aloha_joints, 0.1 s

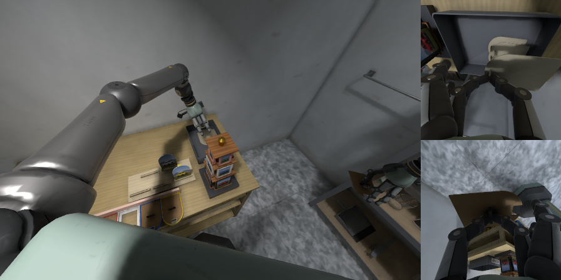R joints 90 55 -129 36 -67 45 -98, 517 -625 133, 2 25 -97, -100 9 1, 0, tips 0 -10 144, 23 78 145, 0 8 146, -23 85 143. L joints 87 20 -99 41 -71 23 -37, 708 178 176, 4 -33 -94, 88 46 -13, 0, tips 0 6 143, 23 -77 145, 0 -9 144, -23 -78 145. Torso joints 822. Base. Head 11 50. Camera 132 13 744, 63 13 -77, 19 -98 0
[1.519, 0.343, -1.731, 0.707, -1.241, 0.397, -0.644, 0.00, 0.000, 0.006, 0.143, 0.023, -0.077, 0.145, 0.000, -0.009, 0.144, -0.023, -0.078, 0.145, 1.570, 0.958, -2.248, 0.630, -1.170, 0.780, -1.714, 0.00, 0.000, -0.010, 0.144, 0.023, 0.078, 0.145, 0.000, 0.008, 0.146, -0.023, 0.085, 0.143, 0.822, 0.000, 0.000, 0.000, 0.196, 0.872]

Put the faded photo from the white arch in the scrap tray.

[1.493, 0.330, -1.738, 0.690, -1.214, 0.389, -0.646, 0.00, 0.000, -0.011, 0.133, 0.023, -0.077, 0.145, 0.000, 0.014, 0.131, -0.023, -0.078, 0.145, 1.567, 0.956, -2.252, 0.624, -1.168, 0.786, -1.714, 0.00, 0.000, 0.004, 0.137, 0.023, 0.077, 0.145, 0.000, -0.015, 0.133, -0.023, 0.088, 0.141, 0.821, 0.000, 0.000, 0.000, 0.196, 0.872]
